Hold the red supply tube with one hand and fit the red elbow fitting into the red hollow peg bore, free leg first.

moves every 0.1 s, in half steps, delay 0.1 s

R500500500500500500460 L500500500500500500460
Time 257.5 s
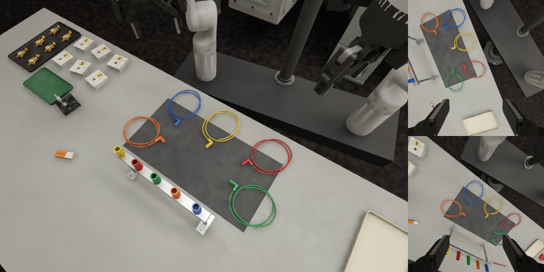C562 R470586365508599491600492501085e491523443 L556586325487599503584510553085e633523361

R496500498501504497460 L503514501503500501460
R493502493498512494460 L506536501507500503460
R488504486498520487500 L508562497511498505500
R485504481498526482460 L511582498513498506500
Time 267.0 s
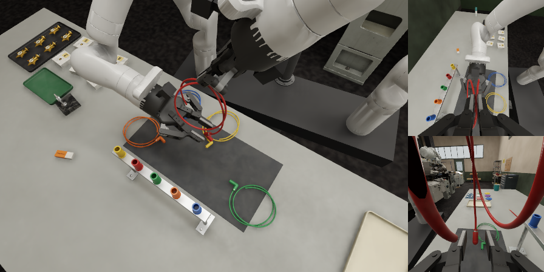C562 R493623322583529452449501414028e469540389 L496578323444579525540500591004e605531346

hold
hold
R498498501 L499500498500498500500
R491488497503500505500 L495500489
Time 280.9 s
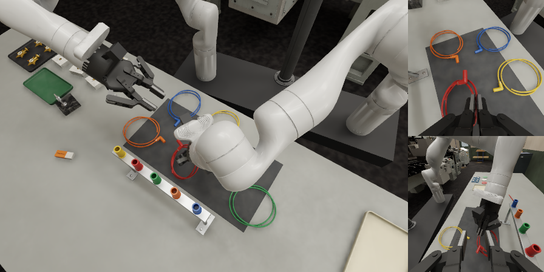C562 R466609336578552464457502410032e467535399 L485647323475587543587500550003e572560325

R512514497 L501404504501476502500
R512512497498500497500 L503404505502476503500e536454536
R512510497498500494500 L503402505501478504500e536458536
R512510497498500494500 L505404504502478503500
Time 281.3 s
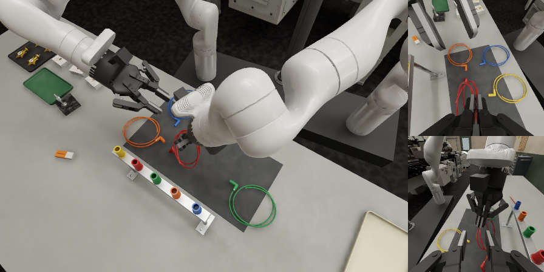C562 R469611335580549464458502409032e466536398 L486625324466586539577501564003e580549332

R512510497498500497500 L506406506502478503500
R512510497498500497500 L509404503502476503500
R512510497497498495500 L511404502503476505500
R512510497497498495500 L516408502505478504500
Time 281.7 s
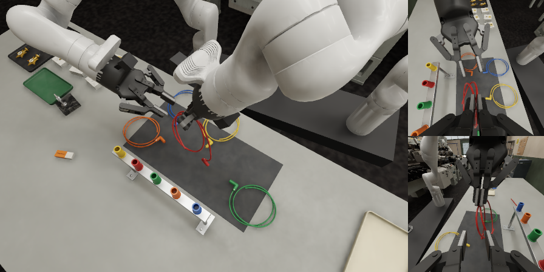C562 R472614334581545463458502409032e465537396 L487604325457584533564502577003e589541338

R512510497498500497500 L520408501505480504500
R514508496498500497500 L523416499504480507500
R514508496497500495500 L526430495504482507500
R514510496497500495500 L526448492505486504500
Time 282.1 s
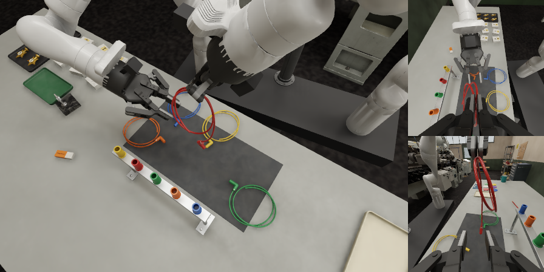C562 R475616333583542463459501409032e465538395 L492583325449581528550501587003e598535342

R511508495498500497500 L526460495504490502500
R513508494499498496500 L521472496503492501500
R514508496499498496500 L517482496503494501500
R516508495498500497500 L509492496
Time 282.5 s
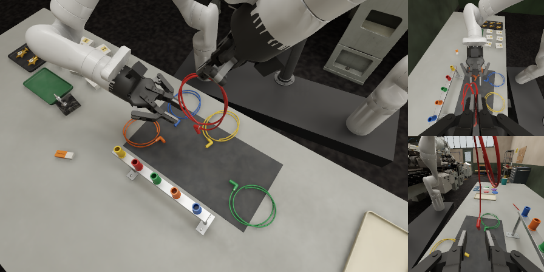C562 R478618332585538463460501409032e464539393 L497574324444579526542500591003e605532345

R516504495497500495500
R511506495
R509504496498500497500
R508502497
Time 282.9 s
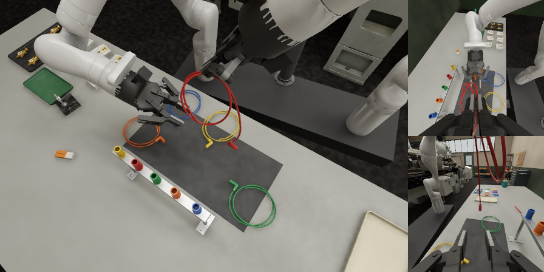C562 R481619331586535463460501408032e463540391 L498572323444579526541499591003e606531345

R506504498499500498500
hold
hold
hold
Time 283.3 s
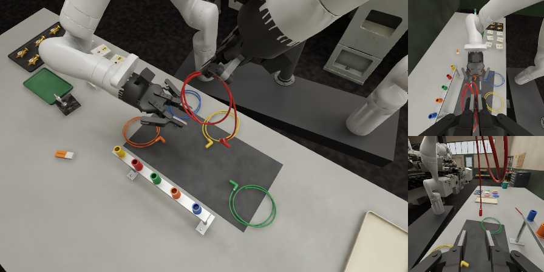C562 R482620331587533463460501408032e463541390 L498573323444579526541499591003e606531345

hold
hold
hold
hold
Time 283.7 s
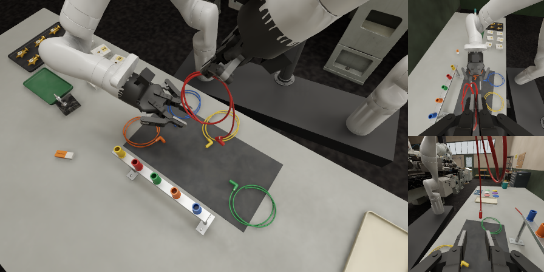C562 R482620331587533462460501408032e463541391 L498573324444579526541499591003e606531345

hold
hold
hold
hold
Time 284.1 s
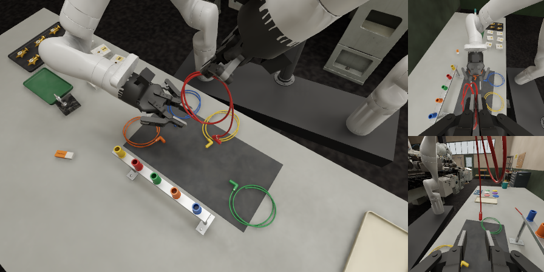C562 R482620331587533462460501408032e463541391 L498573324444579526541499591003e606531345

hold
hold
hold
hold
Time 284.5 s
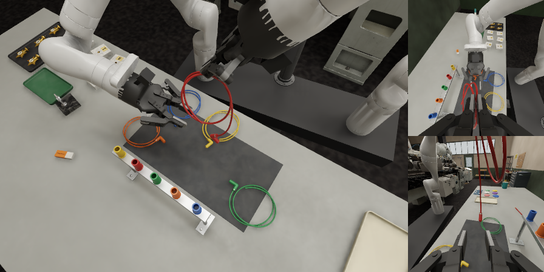C562 R482620331587533462460500408032e463541391 L498573324444579526541499591003e606531345

hold
hold
hold
hold
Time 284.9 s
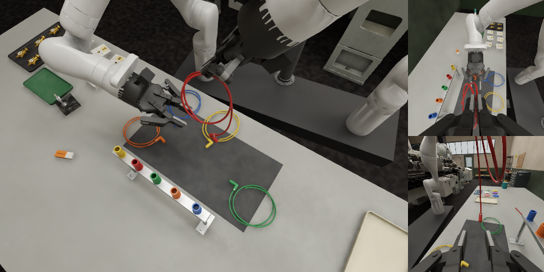C562 R482620331587533462460500408032e463541391 L498573324444579526541499591003e606531345

hold
hold
R514502488499502498500
R529506479499504498500
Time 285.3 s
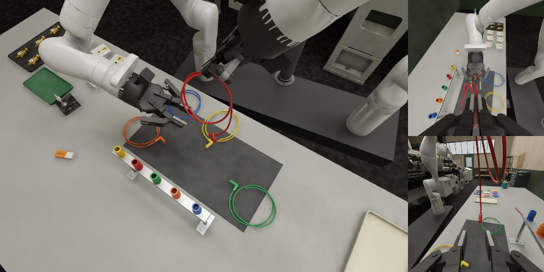C562 R482620330586533462460500409032e463541391 L498573324444579526541499591003e606531345

R541510471498506497500
R541510471498508497500
R541512475501506497500
R535510480499504498500e519500490
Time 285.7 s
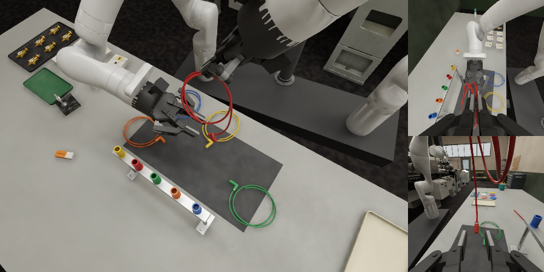C562 R491622324586530458456501410032e466541389 L498573324444579526541499591003e606531345

R524508486
R516506492
R507502496
hold
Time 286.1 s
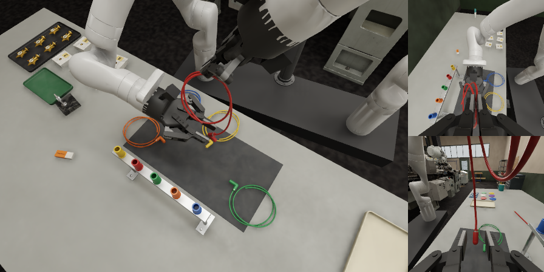C562 R496623321585529457455500411032e469541387 L498573324444579526541499591003e606531345

hold
R500500500500500500468
hold
hold
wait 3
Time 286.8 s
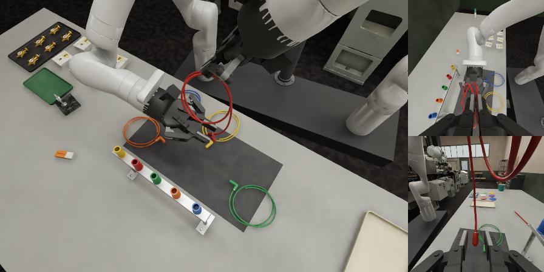C562 R496623321585530457455500411023e469541387 L498573324444579526541499591003e606531345

hold
hold
R498498501501500502500 L499500498500498500500
R491488497504502507500 L495502489
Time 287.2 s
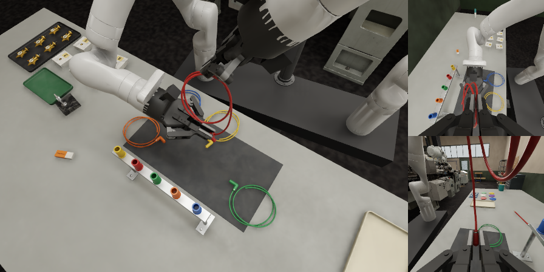C562 R496623321585530457455500411009e469541387 L498573324444579526541499591003e606531345

R480474492509502513500 L491504479500496500500
R467466486512500521500 L488514467499494498500
R456462481514500524500 L485520462500492500500
R450464478515502526500 L485526462500490500500
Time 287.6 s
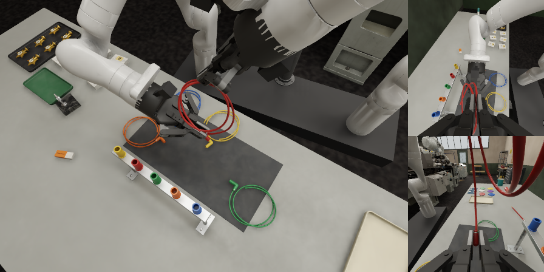C562 R492619320582540458454501411009e473537392 L496574319444579524538500592003e604532343

R446470476516504528500 L487532466500490500500e484506498
R443476475516504528500 L487534470500492500500
R440480475513502527500 L487538473499492498500
R440486475513502527500 L489542472499490498500
